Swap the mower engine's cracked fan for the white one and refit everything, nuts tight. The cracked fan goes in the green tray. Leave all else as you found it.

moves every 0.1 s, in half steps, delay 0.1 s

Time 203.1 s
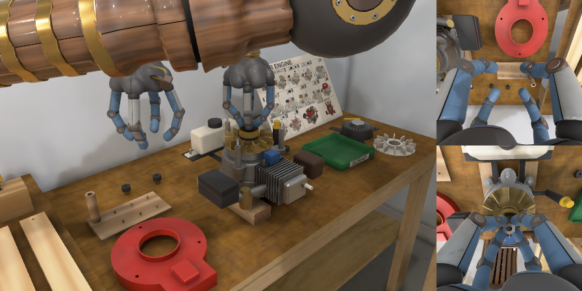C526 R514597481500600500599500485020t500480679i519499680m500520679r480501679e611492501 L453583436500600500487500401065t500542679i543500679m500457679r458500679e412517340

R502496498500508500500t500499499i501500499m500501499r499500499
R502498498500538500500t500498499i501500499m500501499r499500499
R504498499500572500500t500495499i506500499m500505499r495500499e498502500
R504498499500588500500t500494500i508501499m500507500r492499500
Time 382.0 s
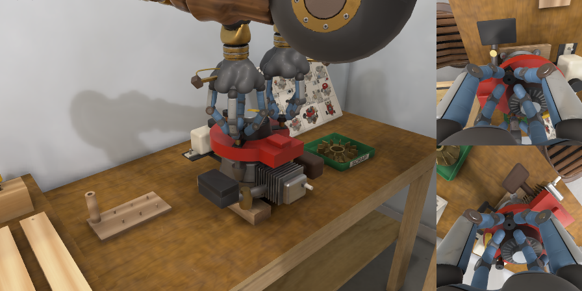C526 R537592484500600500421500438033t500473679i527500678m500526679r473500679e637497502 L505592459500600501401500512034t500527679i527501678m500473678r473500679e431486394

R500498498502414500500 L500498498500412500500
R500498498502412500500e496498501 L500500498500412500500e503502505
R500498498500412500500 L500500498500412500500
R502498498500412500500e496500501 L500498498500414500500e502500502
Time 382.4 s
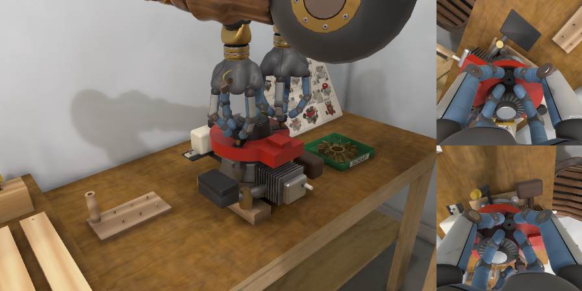C526 R537592484500600500478500403034t500473679i527500678m500527679r473500679e637497502 L505592459500600500415500447035t500527679i527501678m500473678r473500679e431485394

R502500498500412500500 L500498498500414500500
R500498498500414500500e496500501 L502498498500412500500e502498502
R500498498500414500500 L502498498500412500500
R500498498502412500500e496500499 L500498498500412500500e503500505
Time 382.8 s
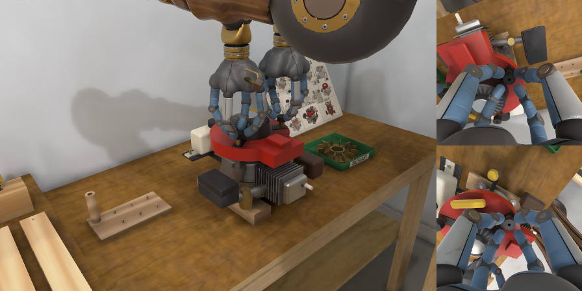C526 R537592484500600500543499410034t500473679i527500678m500527679r473500679e637496502 L505592459499600500467500405035t500527679i527501678m500473678r473500679e431485395

R500500498500412500500 L500498498500412500500
R500498498500412500500e498500500 L501498496500414500500e502498502
R501504496500412502500 L501504496500414500500
R503512497500414500500e496508501 L500512498500412500500e503510507
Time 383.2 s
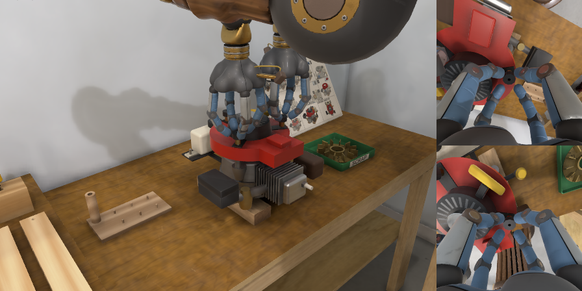C526 R537592484500600500591500458034t500473679i527500678m500527679r473500679e636496502 L505592459499600499534500406035t500527679i527501678m500473678r473500679e432484395

R502514498500434500500t500505500i495500500m500495500r505500500e494506501 L500514498500434500500t500494500i496499501m500504501r506500500e499512504
Rt500511500i490500500m500489500r511500500 L500506498502472500500t500489500i490499501m500510501r511500500e500506502
R500498498500516500500t500503499i496500498m500496498r505500498 L500500498502516500500t500494500i494500500m500506500r506500500
R500496498500558500500t500510494i484500491m500484491r517500491 L502498498500558500500t500494496i490500494m500510494r510500494e500506502
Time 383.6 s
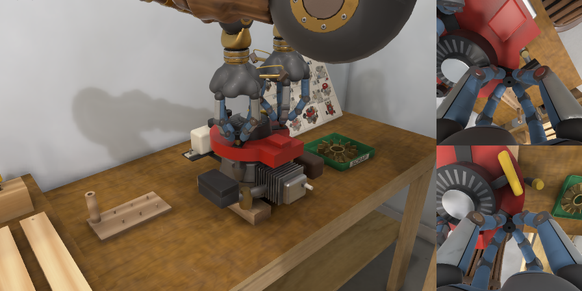C526 R537594484500600500600500492023t500479679i522499679m500522679r479500680e636497503 L505595459499600500565500424024t500521680i522500680m500478680r479500680e432485396

R500498498500582500500t500519488i473501482m500473482r528500481 L500498498500580500500t500485489i478501485m501522485r523500485
R500498498502588500500t500524484i466501476m500467477r534500475e498504500 L500498498500588500500t500476484i467501476m501533476r534500475e498502500
R500496498502588500500t500523485i467501477r533499476 L500496498500588500500t500476485i467501477m501533477r534499476
R500496498500588500500i468501478m499468478e498504500 L500494498500588500500t500477485m501532478e500504502
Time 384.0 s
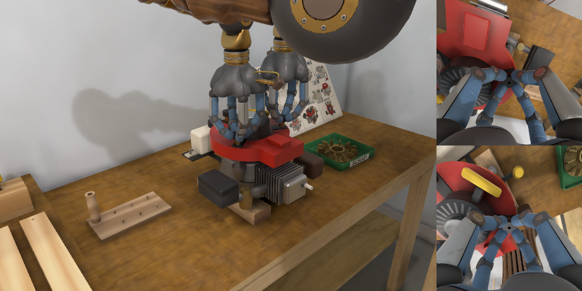C526 R537595484500600500577500437019t500481677i520499677m500520677r481501677e636498503 L505595459500600500510500401020t500519677i520499677m499480677r481501677e432486395

R500496498500588500500t500522486r532498477 L502494498500588500500
R500496498500588500500e498504500 L502494498500588500500e498500500
R500496498500588500500 L500494498500588500500
R501496496500586500500 L500494498500588500500e502502502
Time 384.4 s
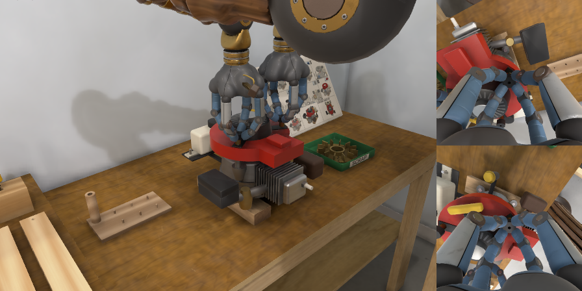C526 R537595484500600500520500402019t500481677i520499677m500520677r481500677e637499503 L505595459500600500446500416019t500519677i520499677m499481677r481501677e431486395

R501496496500586500500 L502494498500588500500
R501496496500588500500e496504501 L502494498500588500500e502500502
R501496496500588500500 L500494498500588500500
R501496496500588500500 L500494498502588500500i468503477m502531478e502504502
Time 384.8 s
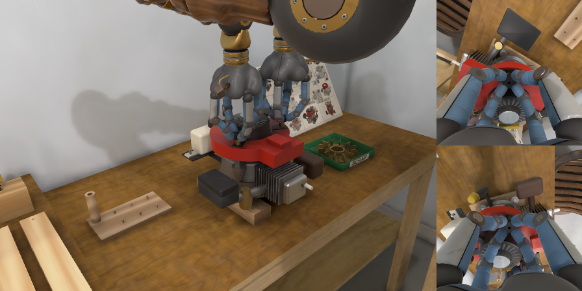C526 R537595484500600500455500411019t500481677i520499677m500519677r481500677e637500503 L505595459500600500405500469019t500519677i520499677m499480677r481501677e431486395

R500496498500588500500 L502494498502588500500
R500496498500588500500e496506501 L500494498500588500500e502502502
R501496496500588500500 L500494498500588500500
R501496496500588500500e496506501 L500494498500588500500e502502502
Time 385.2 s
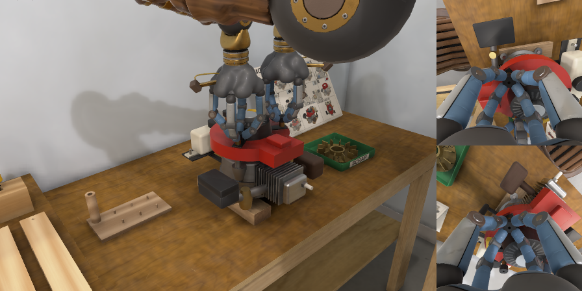C526 R537595484500600500409500459019t500481677i520499677m500519677r481500677e637501503 L505595459500600500407500536019t500519677i520499677m499480677r481501677e431487395

R500496498500588500500 L500494498500588502500t500479487i471503480m502528481r530498479
R501496496500586500500e496508501 L500494498500588502500t500478486i470503479m502530480r532499478e503502505
R501496496500586500500m499469479r533497477 L500494498500588500500t500477485i468503477m502531478r533499476
R500496498500588500500e498508500 L500494498500588500500e498502500
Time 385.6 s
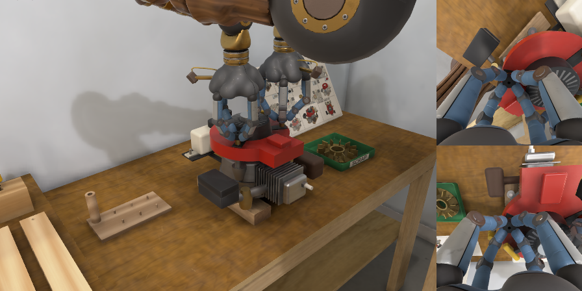C526 R537595484500600500403500525019t500481677i520499677m500519677r481500677e638502503 L505595459500600500450500587019t500519677i520500677m500480677r481500677e431487395

R500496498500588500500 L500494498500588500500
R501496496500588500500e498510500 L500494498500588500500e502500502
R500496498500568500500 L500494498500566500500
R500496498500532500500 L500494498502530500500
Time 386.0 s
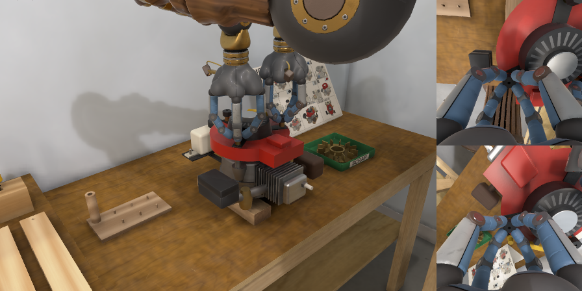C526 R537595484500600500439500579019t500481677i520499677m500519677r481500677e638504503 L505595459501600500513500599019t500519677i520500677m500480677r481500677e431487395

hold
L500494498500500500500
hold
hold
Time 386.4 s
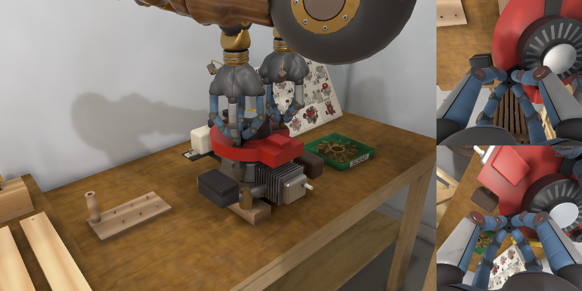C526 R537595484500600500446500584019t500481677i520499677m500519677r481500677e638505503 L505595459500600500521500598019t500519677i520500677m500480677r481500677e431488395

hold
hold
R501494496
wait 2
R500492498500498500500t500512493i483500490m500483491r518498490 Lt500488493i483502490m501517490r518500489
R500490498500492500500t500501500i499500500m500499500r501500500 L500490498500492500500t500500499i499500500m500501500r501500500
R501484496500462500500t500499500i501500500m500501500r499500500e496490499 L500484498500460500500t500501500i501500500m500499500r499500500e503492503
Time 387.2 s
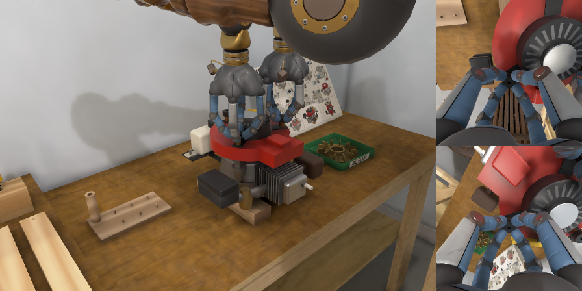C526 R537595484500600500444500583020t500480677i520499677m499520677r480499678e638504503 L505595459501600500520500598020t500520677i520500677m500480677r480500678e431488395

R501478496500428500500t500499499i501500499m500501499r499500499e498482500 L500478498500428500500t500501500i501500500m500499500r499500500e500486498
R500482498500414500500t500499499i501500499m500501499r499500499e496488499 L501484496500414500500t500501500i501500499m500499499r499500499e502492500
R500496498500412500500t500497500i503500500m500503500r496500500e496498499 L501496496500412500500t500503500i503500499m500498499r497500499e502502502
R500500498500412500500t500496501i504500501m501505501r495501501 L500500498500412500500t500504500i504500500m500496500r496500500
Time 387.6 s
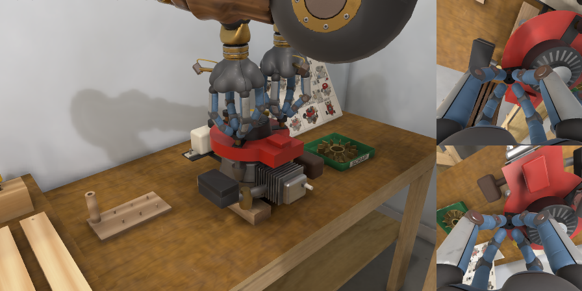C526 R537591484500600500410500543023t500478677i522500677m499521677r478499677e638501503 L505592458501600500466500594024t500522678i522500677m500478677r478500678e431485394

R500500498500412500500t500496501i504500502m501504502e496498501 L500500500500412500500t500504501i504500501m500496501r496500501e503502505
R500498498500412500500t500497501i503500502m501503502r497500501 L500498498500414500500t500503501r497500501
R500498498500412500500t500498501i503500501m500502501r498500501e496496501 L503498497500414500500t500502501i502500501m500498501e505496505
R500498498500414500500 L503498497500412500500r498500501
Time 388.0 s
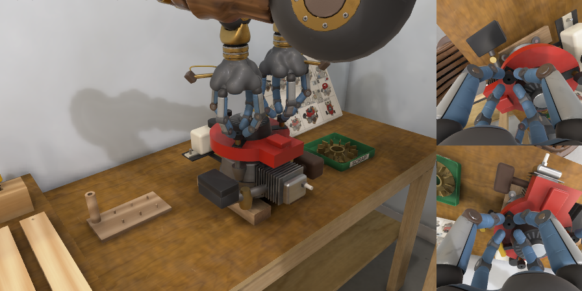C526 R537592484500600500403500476033t500474678i526500678m500526679r474500678e638501503 L505592459500600500415500552032t500526678i526500678m500474678r474500678e431485394

R502498498500414500500m500501500e498496500 L500498498500412500500
R502500498500412500500 L500498498500412500500e503500505
R500498498500412500500 L500498498500412500500
R500496498502412500500 L500498498500412500500e505496507
